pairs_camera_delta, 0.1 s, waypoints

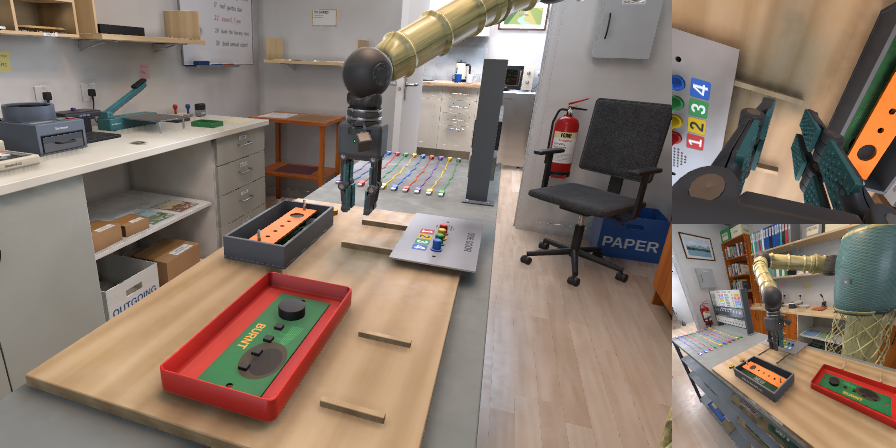R 44 -44 880, -4 94 34, -94 -15 30, 30. Camera 367, 3 -94 -34

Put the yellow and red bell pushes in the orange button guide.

position x=+50 y=-2 z=+8 rotation rx=-0.1 ry=+0.5 rz=-0.5
